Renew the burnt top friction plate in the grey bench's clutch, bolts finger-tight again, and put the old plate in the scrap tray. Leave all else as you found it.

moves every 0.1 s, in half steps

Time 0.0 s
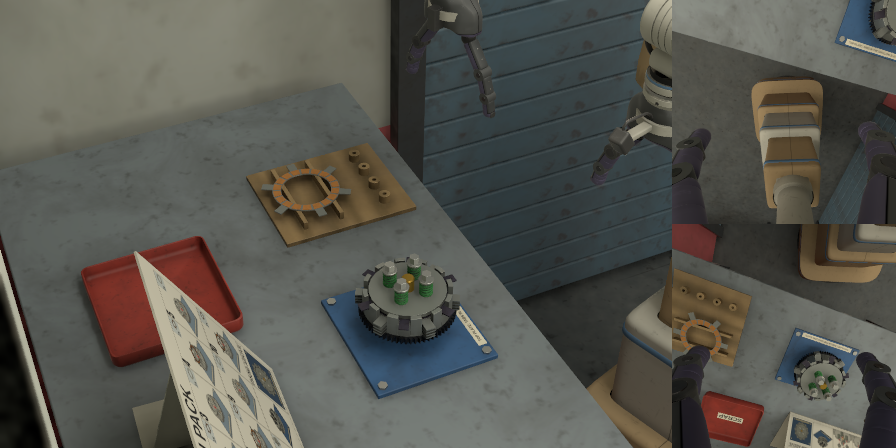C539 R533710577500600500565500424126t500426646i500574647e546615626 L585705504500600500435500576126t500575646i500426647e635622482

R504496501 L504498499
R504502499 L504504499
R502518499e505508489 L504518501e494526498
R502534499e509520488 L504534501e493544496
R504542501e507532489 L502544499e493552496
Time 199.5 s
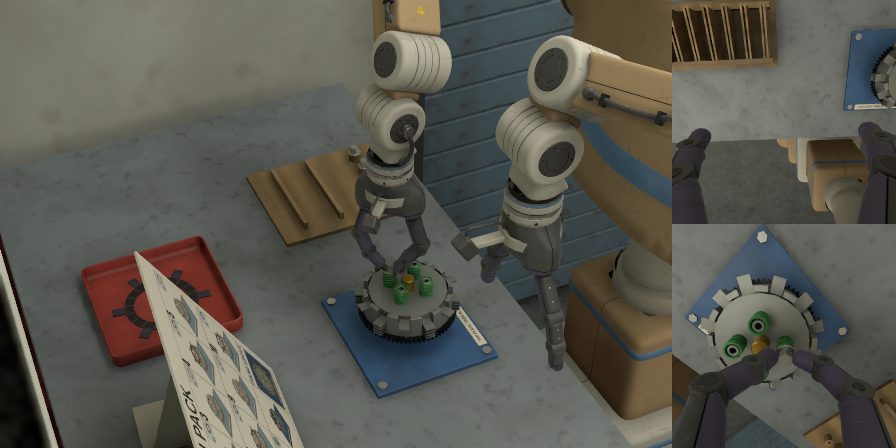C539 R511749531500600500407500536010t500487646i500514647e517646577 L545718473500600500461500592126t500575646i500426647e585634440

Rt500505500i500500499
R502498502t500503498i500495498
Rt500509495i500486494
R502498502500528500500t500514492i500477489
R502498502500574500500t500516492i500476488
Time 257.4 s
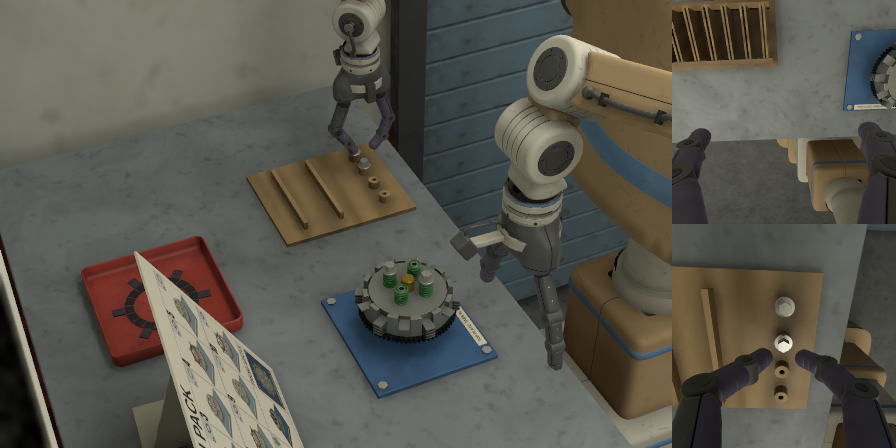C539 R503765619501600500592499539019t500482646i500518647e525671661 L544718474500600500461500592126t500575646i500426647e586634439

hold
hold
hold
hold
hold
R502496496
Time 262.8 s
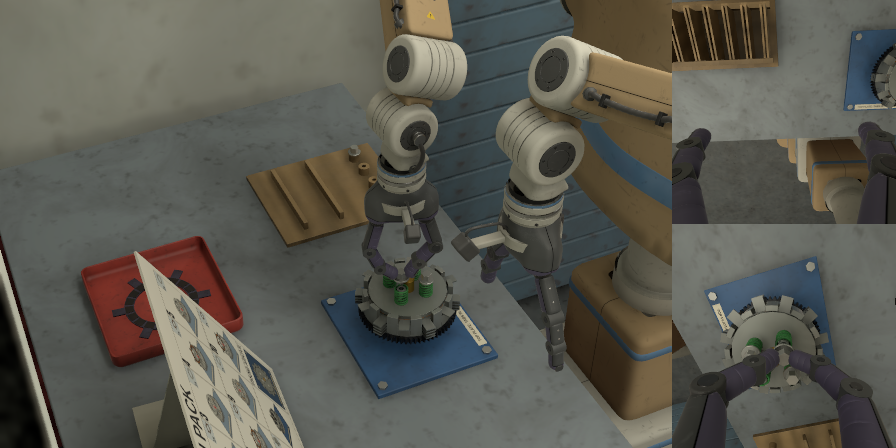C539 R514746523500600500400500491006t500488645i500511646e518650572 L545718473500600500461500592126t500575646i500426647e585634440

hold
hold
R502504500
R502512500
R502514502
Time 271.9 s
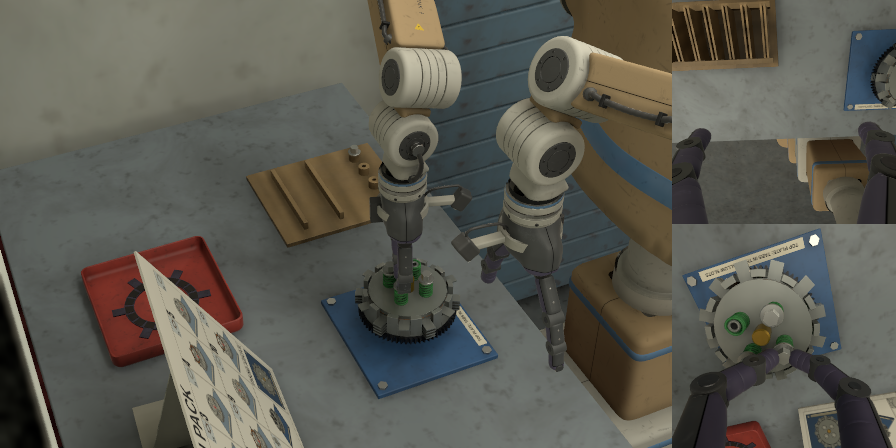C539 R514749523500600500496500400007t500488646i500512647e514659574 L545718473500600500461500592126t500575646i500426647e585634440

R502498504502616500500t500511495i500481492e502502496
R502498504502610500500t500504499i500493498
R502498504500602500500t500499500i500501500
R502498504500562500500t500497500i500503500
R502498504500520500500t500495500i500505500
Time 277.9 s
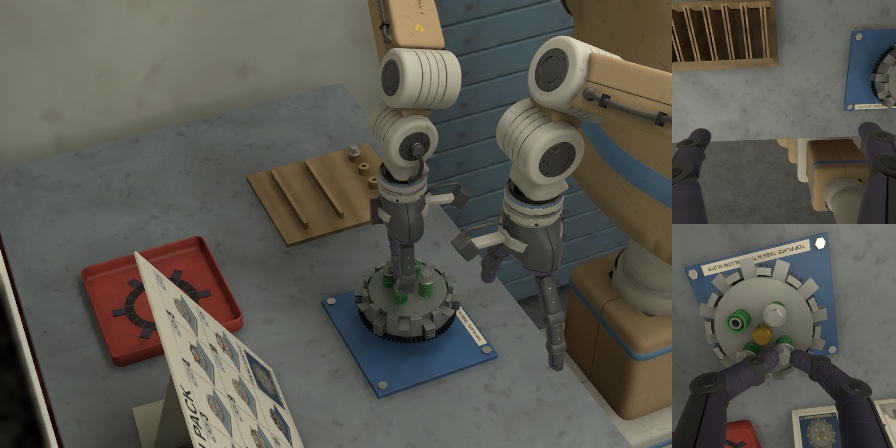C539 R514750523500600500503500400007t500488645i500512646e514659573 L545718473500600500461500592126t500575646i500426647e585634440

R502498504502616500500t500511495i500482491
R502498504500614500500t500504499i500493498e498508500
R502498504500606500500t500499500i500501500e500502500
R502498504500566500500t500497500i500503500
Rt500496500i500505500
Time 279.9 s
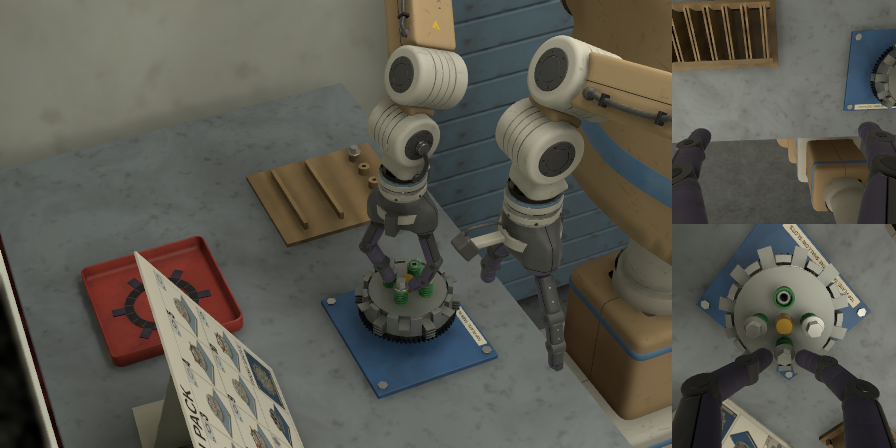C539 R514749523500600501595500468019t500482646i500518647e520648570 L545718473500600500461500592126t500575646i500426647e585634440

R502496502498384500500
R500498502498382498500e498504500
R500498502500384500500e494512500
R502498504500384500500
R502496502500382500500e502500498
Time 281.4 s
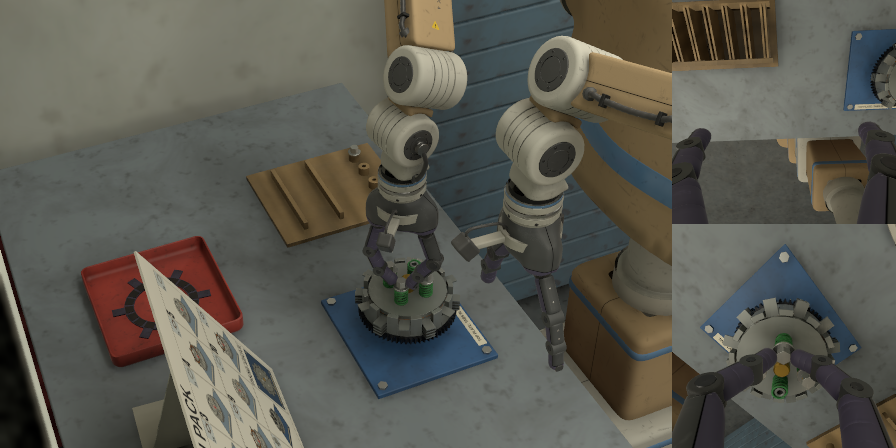C539 R514750523500600500405500532010t500486646i500513647e520648570 L545718473500600500461500592126t500575646i500426647e585634440

Rt500501500i500498499
R502498502500500500500t500505497i500490495
Rt500511494i500481490
R502498502500508500500t500515492i500476487
R502498502500550500500i500477488
R502498502500594500500
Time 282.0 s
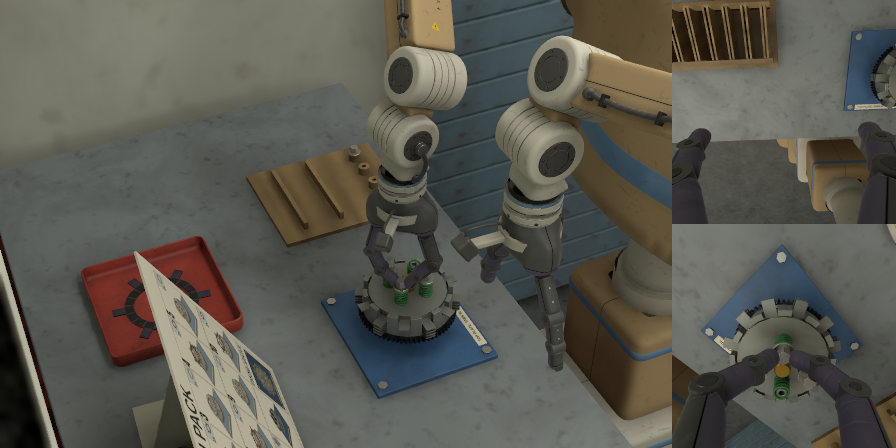C539 R514750523500600501411500545007t500488645i500512646e520649570 L545718473500600500461500592126t500575646i500426647e585634440

R502498502500614500500t500514494
R502498502500618500500
R502498502500618500500
R500498502500618500500
R500498502500618502500
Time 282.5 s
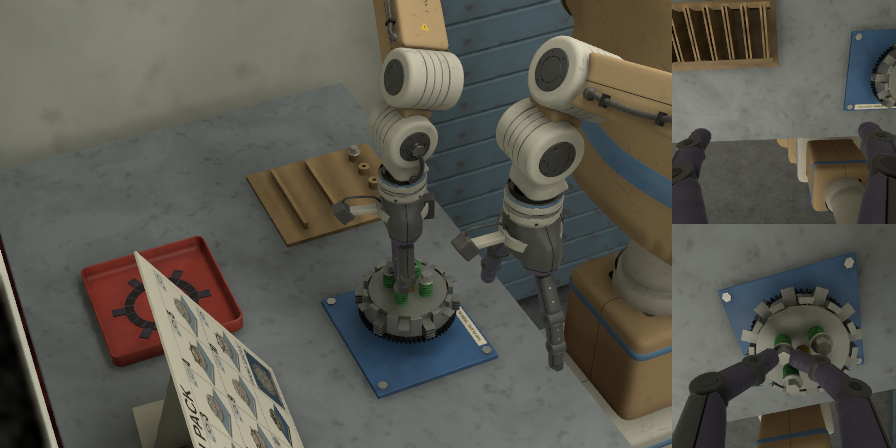C539 R514750523501600500501500600007t500488645i500511646e515656573 L545718473500600500461500592126t500575646i500426647e585634440

R500498504500616502500
R500498504500618500500e494516502
R500498504500616500500e500504498
R500498504500616500500e502498498
R500498504500616500500
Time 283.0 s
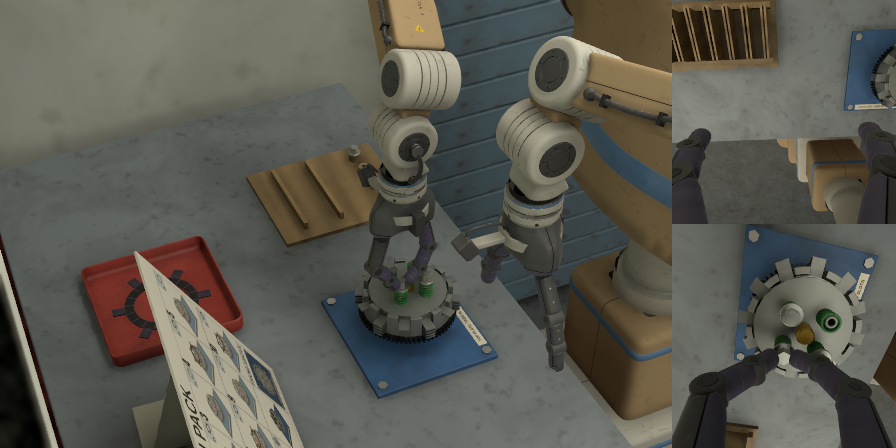C539 R514750523500600500585500553007t500488645i500511646e514659573 L545718473500600500461500592126t500575646i500426647e585634440

R500498504502618500500e500504498
R500498504502620500500e504498494
R502498504500618502500e502498498
R502498506500618502500e502498498
R502498506500618500500e500504498
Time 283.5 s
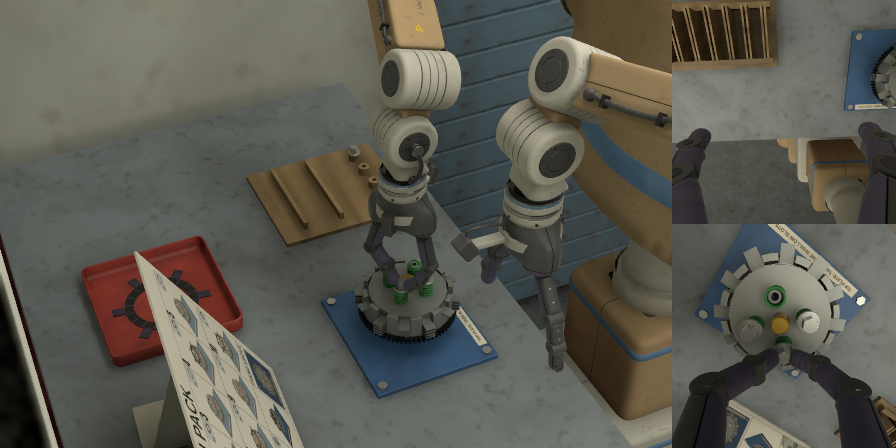C539 R514750523500600500577500437007t500488645i500512646e514659573 L545718473500600500461500592126t500575646i500426647e585634440

R502498504502616500500e500504498
R502498504502618500500e502502496
R502498504500618500500e502502496
R502498504500618500500e502502496
R502498504500618500500t500511495i500482491e500506498
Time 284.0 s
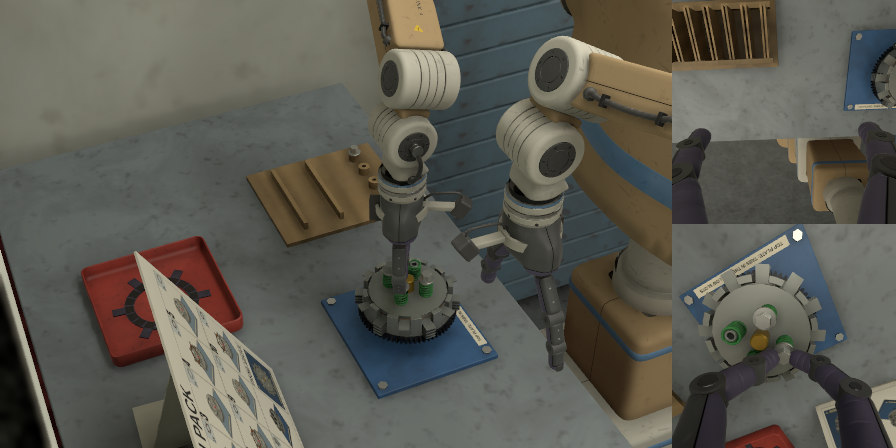C539 R514750523500600500477500403007t500488645i500512646e514660573 L545718473500600500461500592126t500575646i500426647e585634440

R502498504500614500500t500504499i500494498
R502498504500606500500t500499500i500501500e500508496
R502498504502568500500t500497500i500503500
Rt500496500i500504500
hold
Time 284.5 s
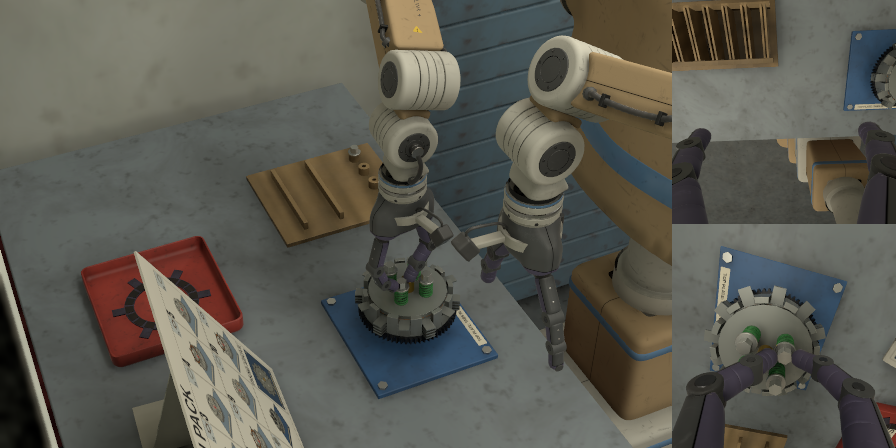C539 R514750523500600501418500443012t500485645i500515647e513661573 L545718473500600500461500592126t500575646i500426647e585634440

R502498502498500500500
Rt500499500i500502500
Rt500499500
R500498502500490500500t500498500
R500496502500450500500e506488496
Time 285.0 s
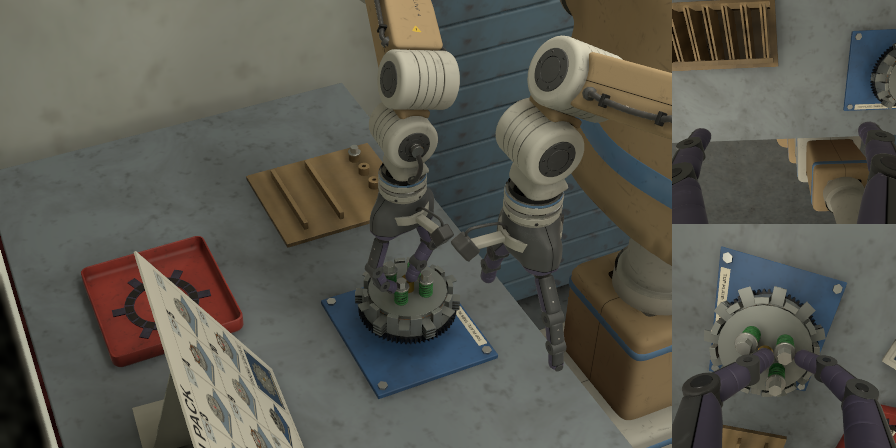C539 R514750523500600500418500442017t500483646i500517647e513661574 L545718473500600500461500592126t500575646i500426647e585634440

R502496502500406500500
R504496502500386500500e512474493
R502496502500384500500
R500496502500382500500
R502496502500380500500e514476493
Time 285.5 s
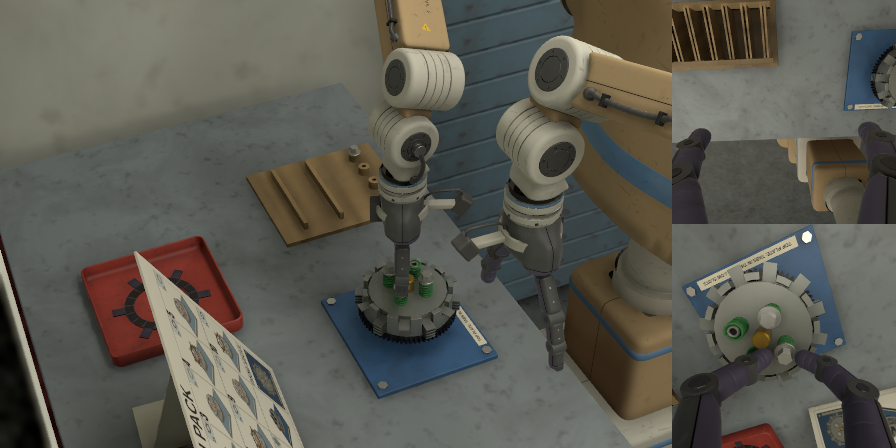C539 R514750523500600500509500400019t500482646i500517647e516655572 L545718473500600500461500592126t500575646i500426647e585634440

R502496502498384500500
R502496502498384500500
R502498504500382500500e517478489
R502498504500382500500e512486491
R500496502500382500500e504498496
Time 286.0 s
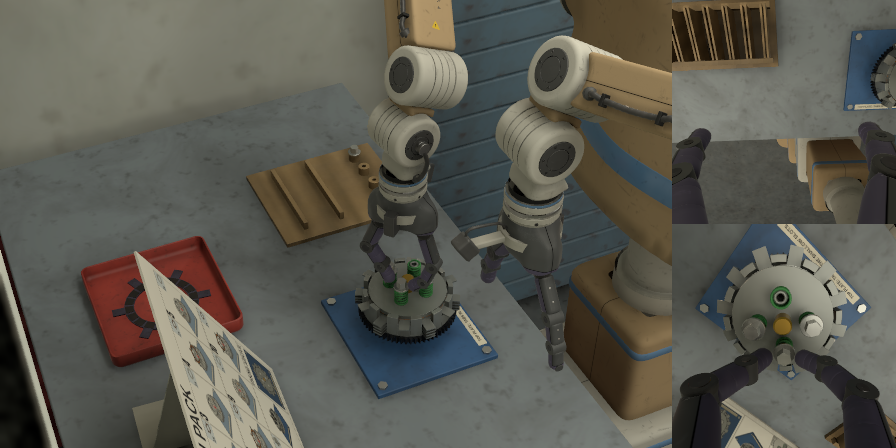C539 R514750523500600500593500463019t500482646i500517647e520648571 L545718473500600500461500592126t500575646i500426647e585634440

R500498502500382500500
R502498502500384500500e500504498
R502496502500382500500e496506500
R500498502498384500500
R502498504498382500500e500500500
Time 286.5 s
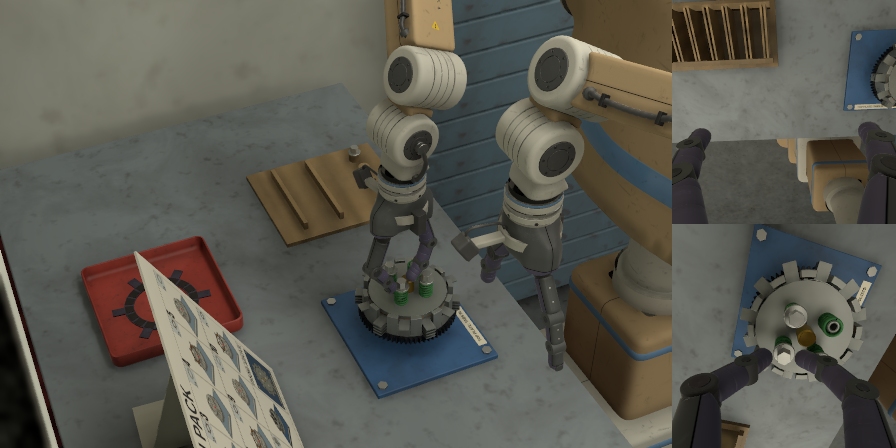C539 R514750523500600500580500559019t500482646i500517647e520648570 L545718473500600500461500592126t500575646i500426647e585634440

R502496504500382500500e494510502
R500498502500384500500e498508498
R502498502498382500500e502502496
R502498502498380500500e502500498
R502496502500384500500e500504498
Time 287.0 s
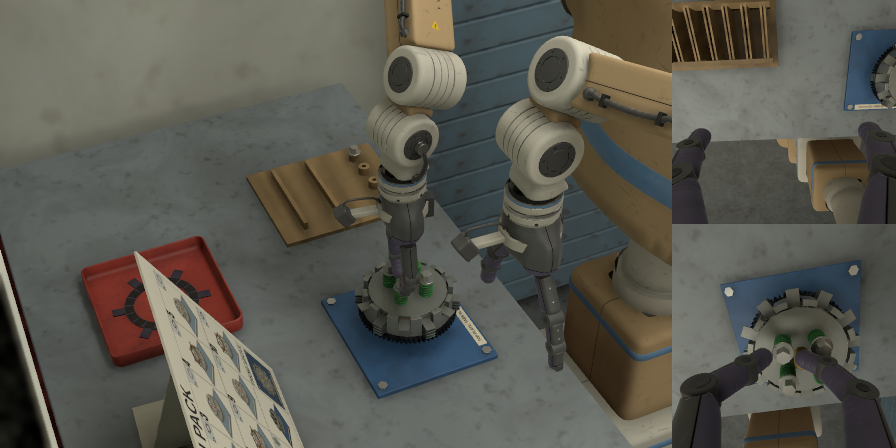C539 R514750523500600500469500595019t500482646i500517647e520648570 L545718473500600500461500592126t500575646i500426647e586634440

R502496502500384500500t500504500i500495500e500502498
R502498502498384500500e500500498
R500500502498390500500t500504500i500495500e498506498
R500500504500432500500t500504500i500495500
R502498504500478500500t500504500i500495500
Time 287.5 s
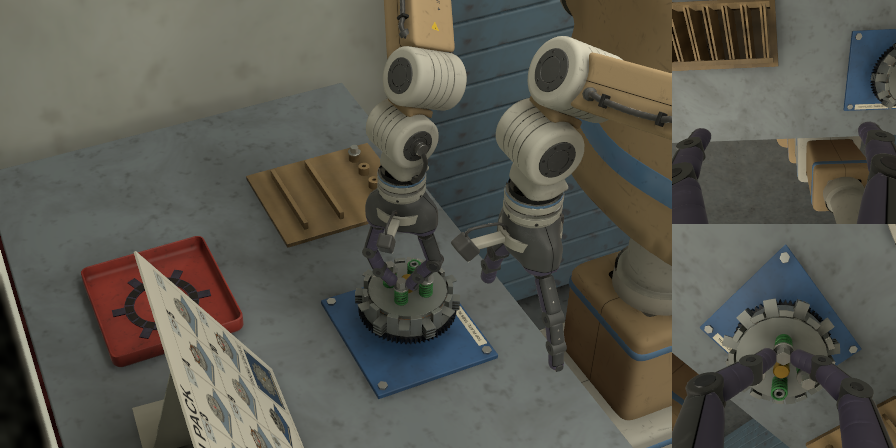C539 R514750523500600500405500531010t500486646i500513647e520648570 L545718473500600500461500592126t500575646i500426647e585634440

Rt500499500i500498500
R502498502t500505498i500491496
R502498502500508500500t500511495i500482491
R502498502500546500500t500516492i500476487
R502498502500588500500t500515493
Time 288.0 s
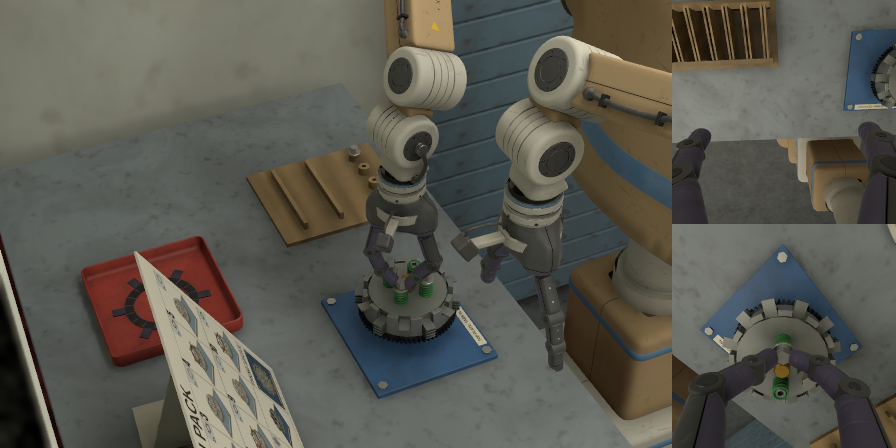C539 R514750523500600500410500543007t500487645i500511647e520649570 L545718473500600500461500592126t500575646i500426647e585634440

R502498502500608500500t500515493i500476487
R502498502500610500500
R502498502500610500500
R502498502500612500500
R502498502500612500500
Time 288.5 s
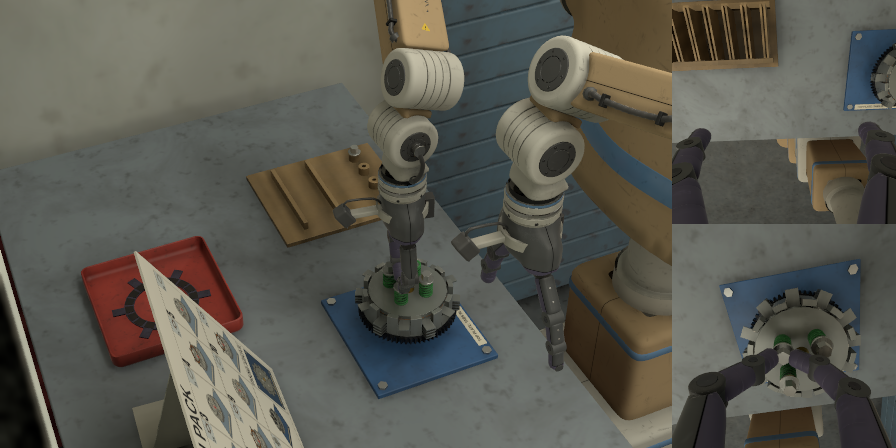C539 R514750523500600500481500598007t500488645i500511647e515656573 L545718473500600500461500592126t500575646i500426647e585634440

R500498502500612500500
R500498502500610500500
R500498502500610502500e500508496
R500498504500610502500e502498498
R500498504500610500500e500500500
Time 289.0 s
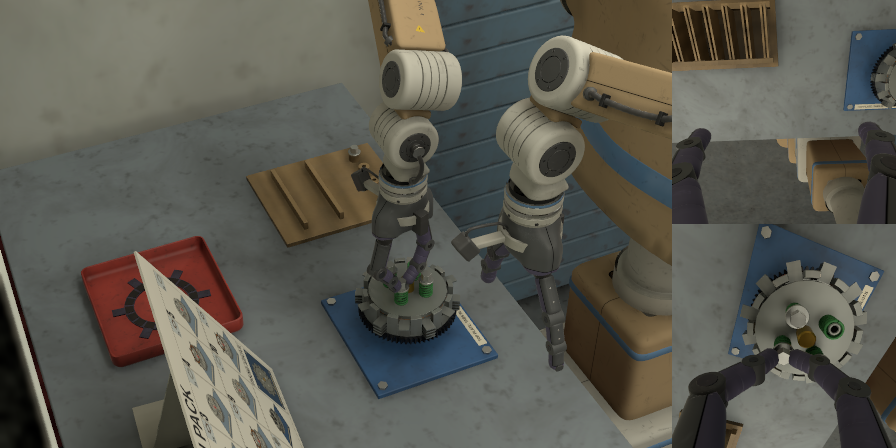C539 R514750523500600500583500555007t500488645i500511647e514659573 L545718473500600500461500592126t500575646i500426647e585634440

R500498504500610500500e500500500
R500498504500610500500
R500498504502612500500e502498498
R500498504502612500500
R500498504502610502500e502498498
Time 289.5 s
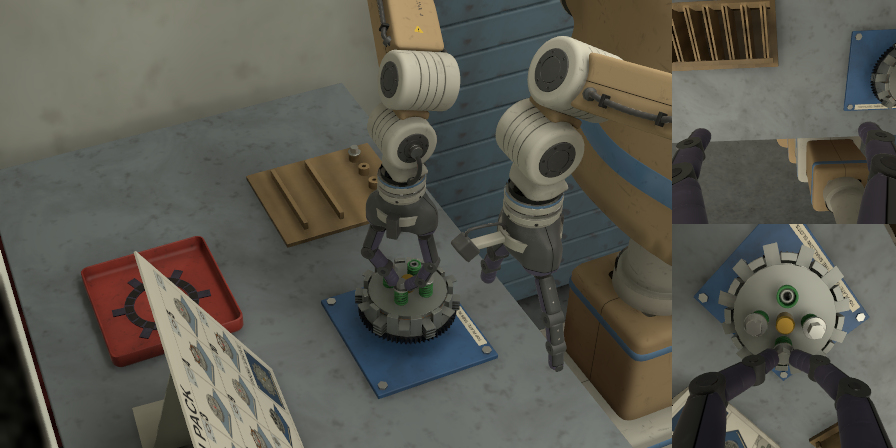C539 R514750523501600500589500455007t500488645i500511647e514660573 L545718473500600500461500592126t500575646i500426647e585634440

R500498506500612502500e502496498
R502498506500610502500e500502500
R502498506500612500500e500504498
R502498506502610500500e500504498
R502498504502610500500t500511495i500481491e502502496
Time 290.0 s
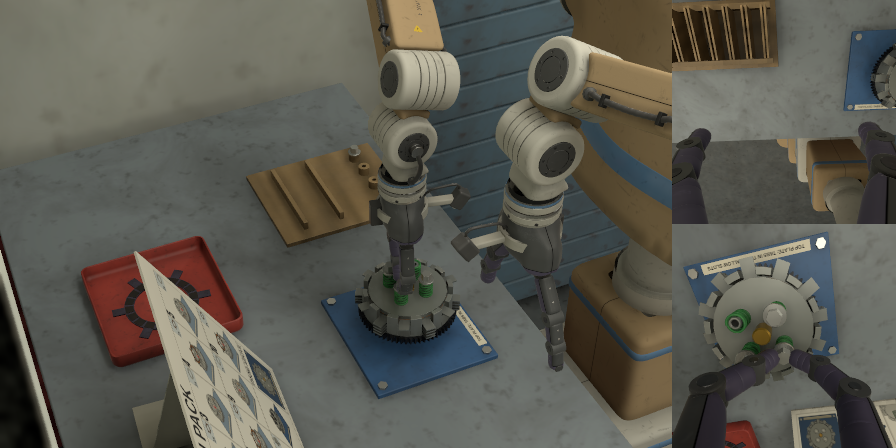C539 R514750523500600500515500401007t500488645i500511647e514660573 L545718473500600500461500592126t500575646i500426647e585634440

R502498504500604500500t500504499i500493498e500504498
R502498504500590500500t500499500i500501500
R502498504500552500500t500497500i500503500
R502498504500518500500t500495500i500504500
hold
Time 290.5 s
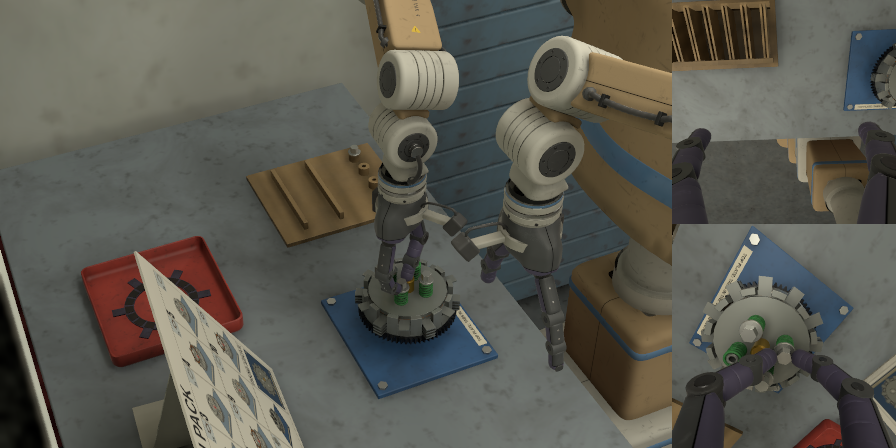C539 R514750523500600500444500417013t500485645i500515647e513661574 L545718473500600500461500592126t500575646i500426647e585634440

R502498502500500500500t500499500i500502500
R502494504i500502500
R500472508500496500500t500499500e506468506
R499454522500484500500e505450520
R493462564500456500500e487454559
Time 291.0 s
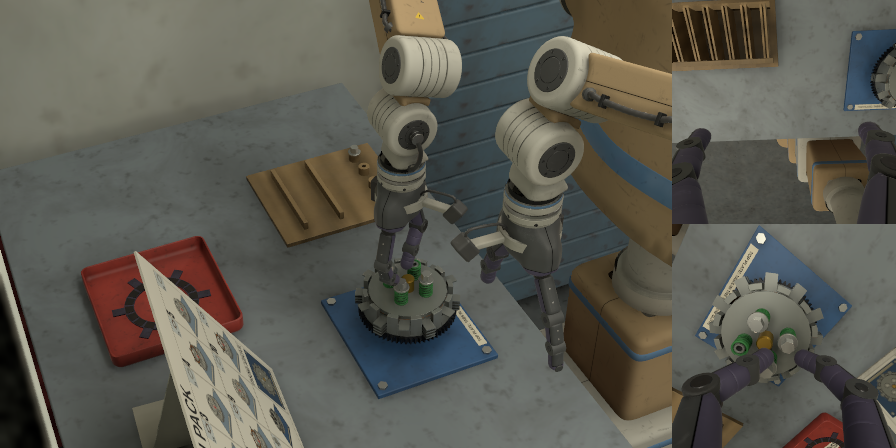C539 R514745525500600500448500414018t500482646i500517647e514655576 L545718473500600500461500592126t500575646i500426647e586634440

R487482607500428500500
R484494627500414500500
R482498631502410498500
R484502627502410498500
R484506625502412500500
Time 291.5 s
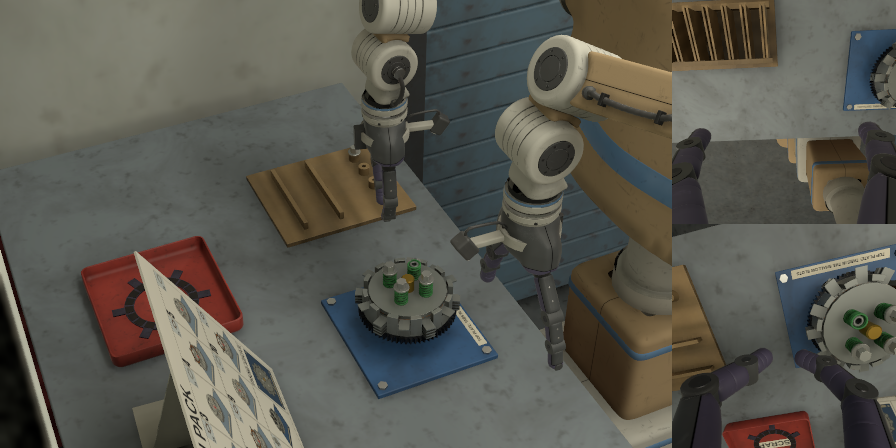C539 R509743557500600499523499403019t500482646i500517647e508649606 L545718474500600500461500592126t500575646i500426647e585634440

R484510629502410500500
R484512627502412500500
R484512625502412500500
R484512625502410500500
R484514627502410500500
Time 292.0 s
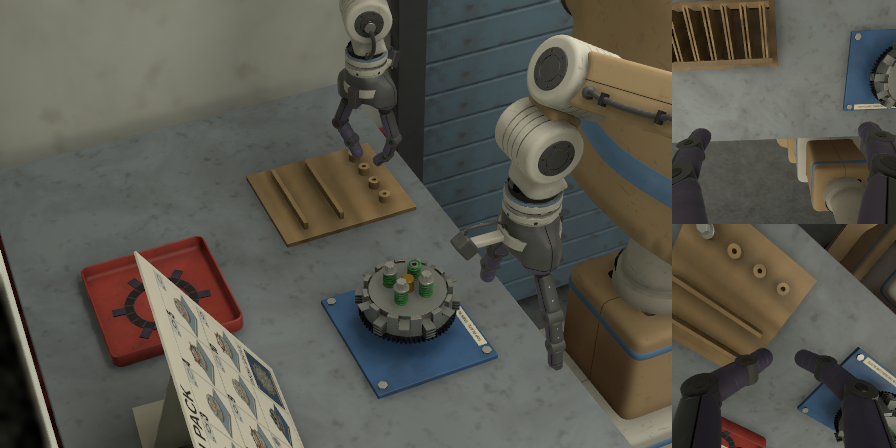C539 R504747592500600499588499453019t500482646i500517647e514654640 L545718474500600500461500592126t500575646i500426647e585634440

R486514627502412500500
R484516625502412502500e559538591
R484524617502414502500
R488544591502434502500
R493560562502456502500e521554529
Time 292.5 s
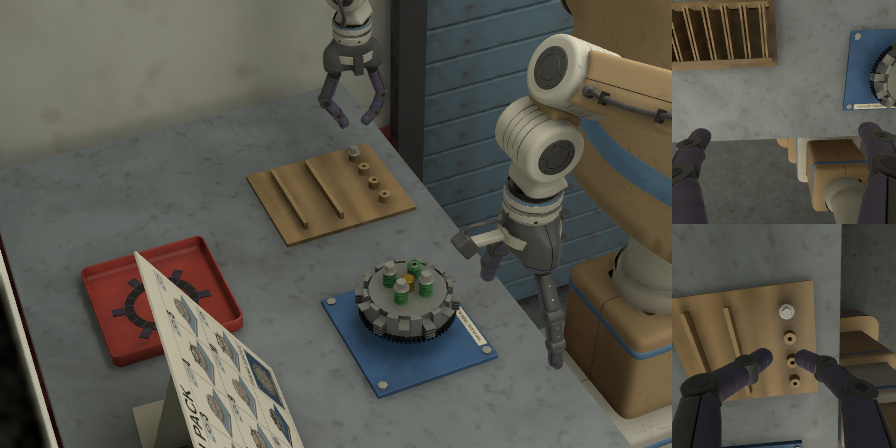C539 R500753622501600499597499523019t500482646i500517647e529666664 L545718474500600500461500592126t500575646i500426647e585634439

R498562534502476502500e504546508
R501552514502490502500e494530496
R500528502
R502506500
hold
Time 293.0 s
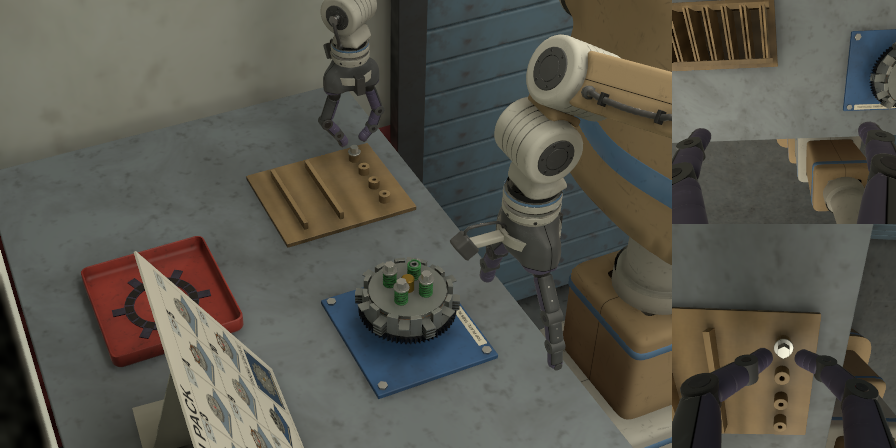C539 R499767628501600500592500539019t500482646i500517647e530674665 L545718474500600500461500592126t500575646i500426647e586634439

hold
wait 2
R502496498
R504496496
R504496496
hold
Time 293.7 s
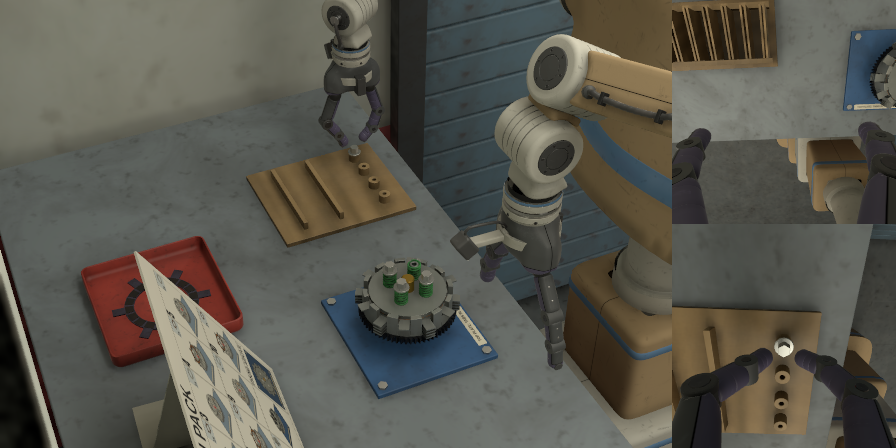C539 R499766628500600500592500539019t500482646i500517647e529674665 L545718474500600500461500592126t500575646i500426647e585634440

hold
R504504498500502500500
R504512498500504500500t500504500i500494499
R504516500
R504516500500502502500i500494500e494514498
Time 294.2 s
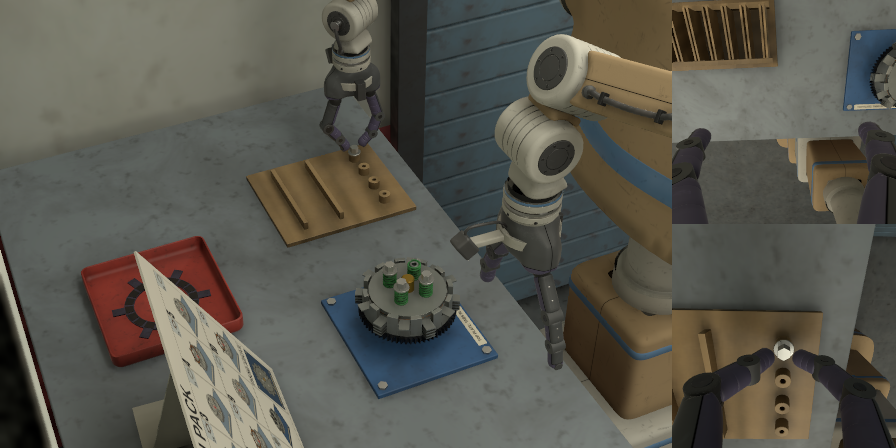C539 R500769628500600500593500537015t500483646i500515647e529674665 L545718474500600500461500592126t500575646i500426647e585634440

R502508500500502502500t500504500i500495500
Rt500502500i500501500
Rt500505498i500492496
R502494498t500510495i500483491
R502484498t500515493i500476488
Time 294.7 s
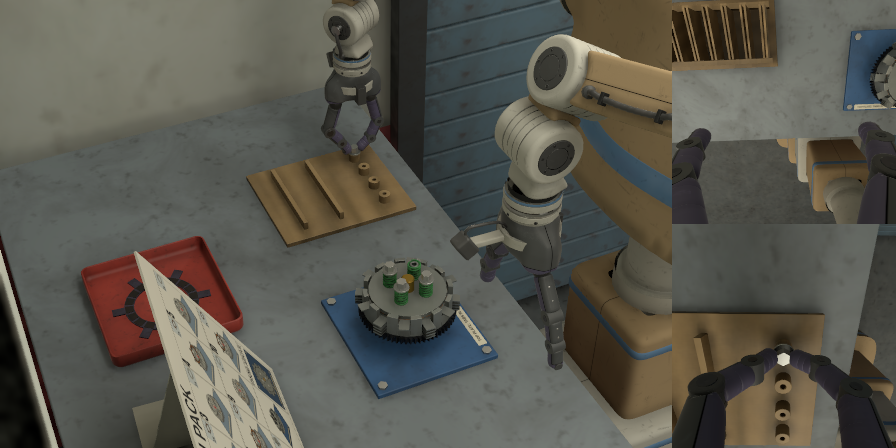C539 R500771628500600500593500536008t500487645i500511646e529676665 L545718474500600500461500592126t500575646i500426647e585634439

R504474498
R502470500t500513494
R502470500
hold
R502492498
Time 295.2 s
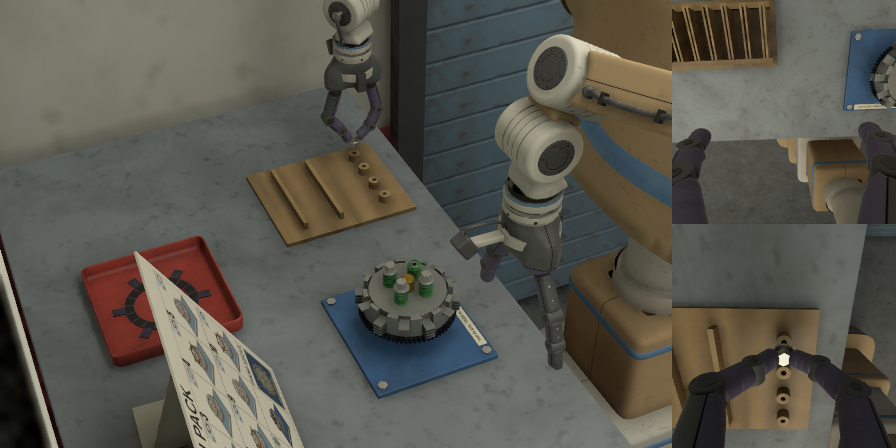C539 R500765628500600499593501536006t500488645i500511646e530675666 L545718474500600500461500592126t500575646i500426647e585634440

hold
hold
R504472498
R506446492500494500500
R510428465500470500500
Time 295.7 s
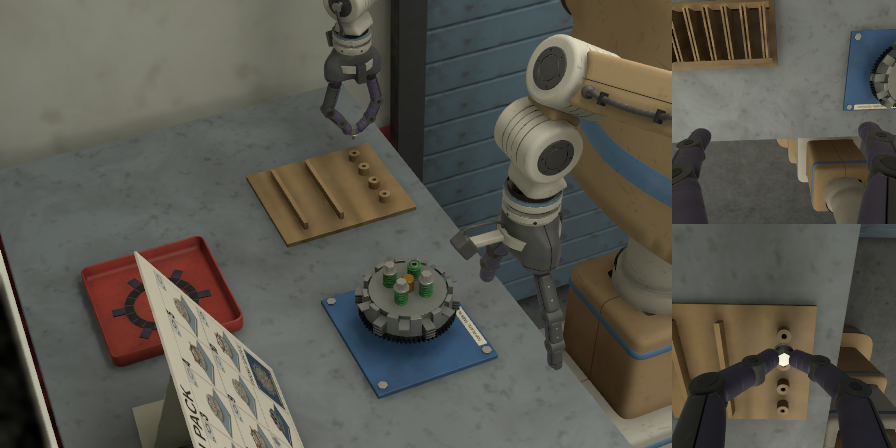C539 R500759627500600499593501538006t500488645i500511646e531673667 L545718474500600500461500592126t500575646i500426647e585634440

R515422437500444498500e468454470
R520438411502420498500e449434444
R523460393502402500500e440432425
R526474387500394500500e439446409
R528478386500396498500e445454405
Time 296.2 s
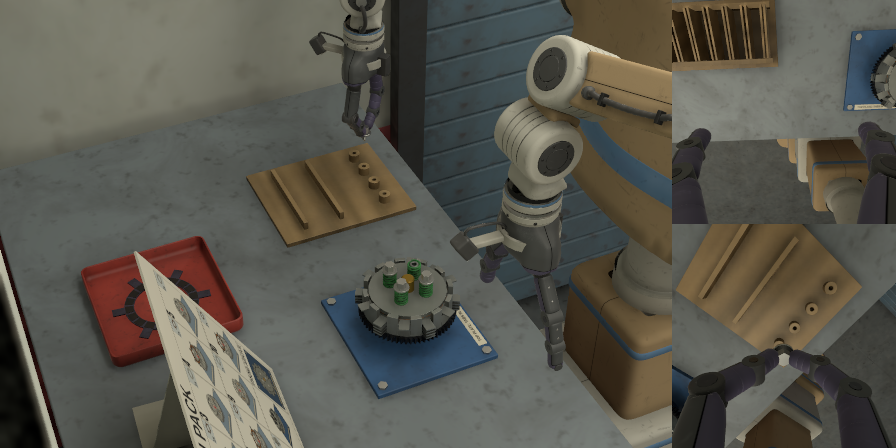C539 R504745603499600501540500591006t500488645i500511646e518659651 L545718473500600500461500592126t500575646i500426647e585634440

R528478384498394498500e453460394
R528478382498392498500e461464390
R528480380498392498500e468472385
R526482383498394498500e480476385
R526486387498396498500e490480388
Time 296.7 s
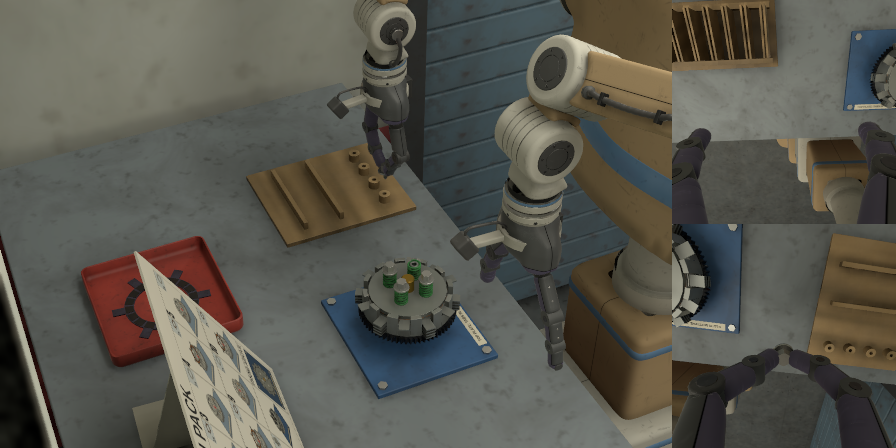C539 R511740572500600501444499583006t500488645i500511646e509649620 L545718474500600500461500592126t500575646i500426647e585634440

R528490386498396498500e498486386
R528496386498398500500e507492390
R527500389498398500500e517496391
R523504403498408500500e519502407
R518512421496424500500e520506423
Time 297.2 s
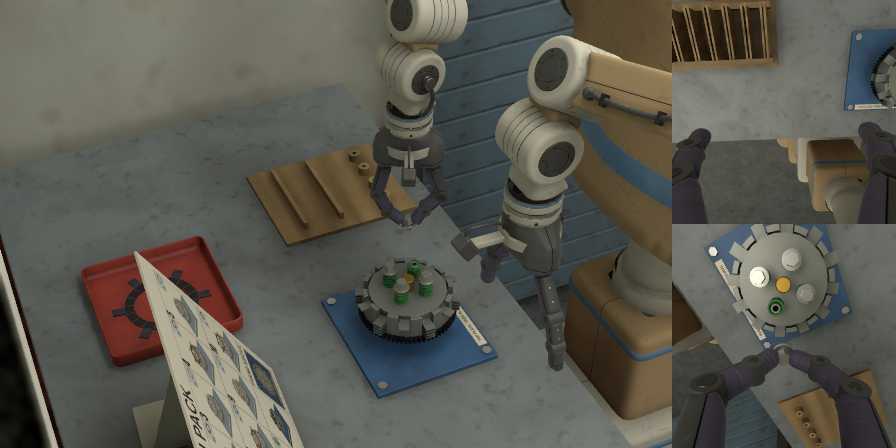C539 R518740541500600501400500501006t500488645i500511646e512646589 L545718473500600500461500592126t500575646i500426647e585634440

R512524453496456500500e510514451
R505530482498482500500e499522476
R502518498
hold
hold
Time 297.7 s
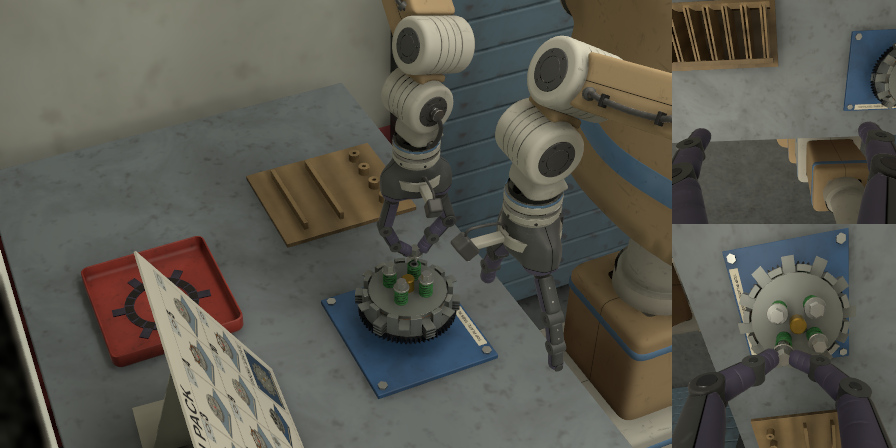C539 R519745534500600500402500480006t500488645i500511646e513649582 L545718473500600500461500592126t500575646i500426647e585634440

hold
hold
hold
R500500504
R500500506
hold
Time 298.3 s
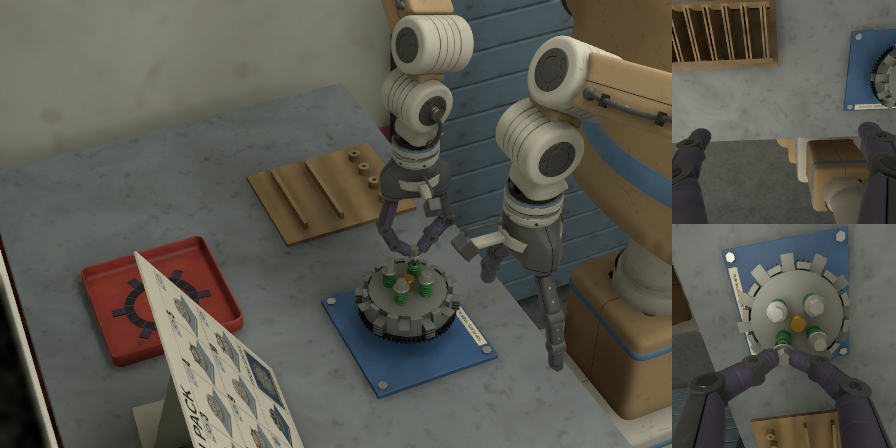C539 R519746535500600500402500481006t500488645i500511646e513649583 L545718473500600500461500592126t500575646i500426647e585634440

hold
hold
R500504502
R500512500
R504514502
R506512504
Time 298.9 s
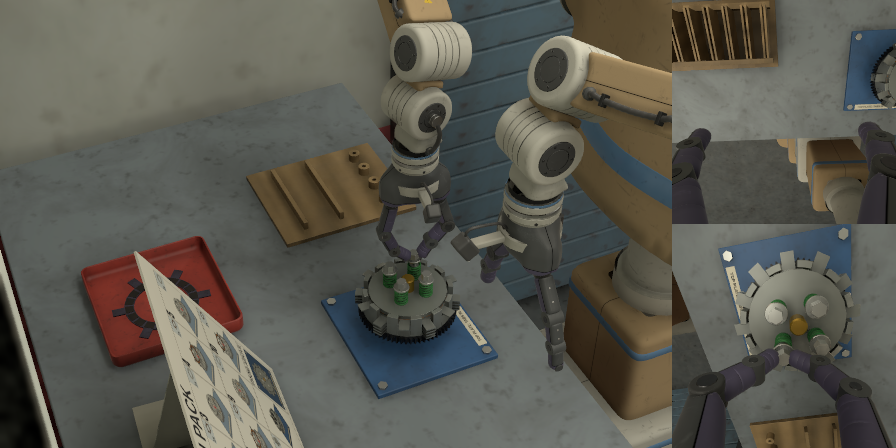C539 R519748535500600500402500481006t500488645i500511646e512651582 L545718473500600500461500592126t500575646i500426647e585634440

hold
R504500502
Rt500512495i500476488
hold
R502498502500506500500
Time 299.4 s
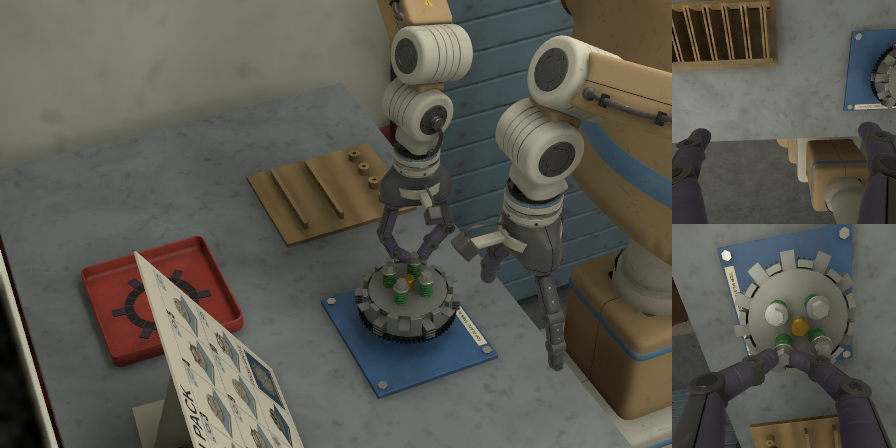C539 R519749535500600500402500481007t500488645i500511646e512651582 L545718473500600500461500592126t500575646i500426647e585634440

R502498502500548500500
R504498502500594498500
R504498502500614498500
R504498502500618500500
R504498502500618500500
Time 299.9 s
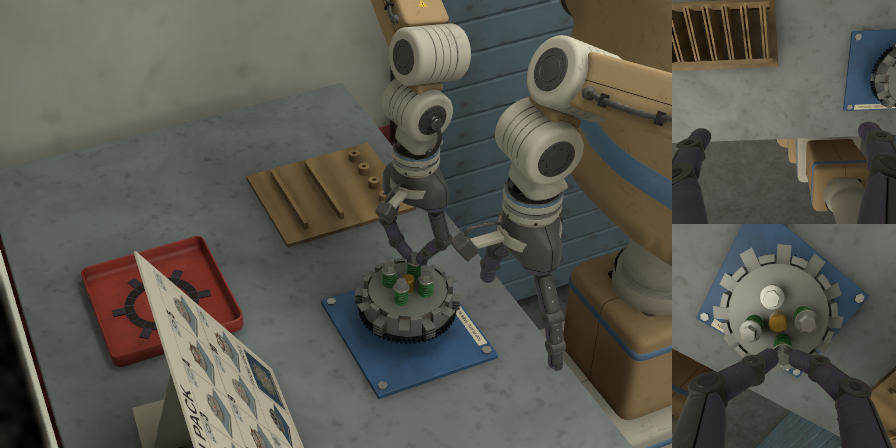C539 R519749535500600500425500566007t500488645i500511646e510656583 L545718473500600500461500592126t500575646i500426647e585634440

R504498502500620500500
R502498500500618500500e500502498
R502498500500620500500
R502498500500616500500e500498500
R502498500500618500500e500498500
